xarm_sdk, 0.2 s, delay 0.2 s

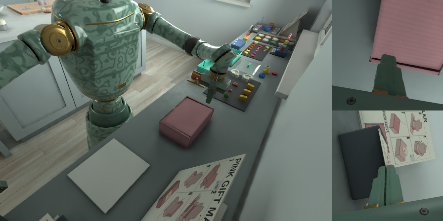R 469 -617 855, 91 41 1, -2 1 100, 0. L 606 103 908, -1 -1 -100, -100 0 1, 0. Base. Camera 780 -527 1389, -39 63 -67, 81 59 8
right.set_servo_cartesian([468.7, -617.2, 854.7, 89.4, 0.8, 114.2])
right.set_gripper_position(2)
left.set_servo_cartesian([606.4, 102.9, 908.4, 179.5, -0.4, -89.7])
left.set_gripper_position(0)
base.move(0.0, 0.0, 0.0)

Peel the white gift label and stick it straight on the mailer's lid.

right.set_servo_cartesian([468.5, -617.2, 885.7, 90.0, 0.7, 114.2])
right.set_gripper_position(1)
left.set_servo_cartesian([606.9, 102.3, 908.3, 179.5, -0.4, -89.7])
left.set_gripper_position(2)
base.move(-0.1, 0.0, 0.0)
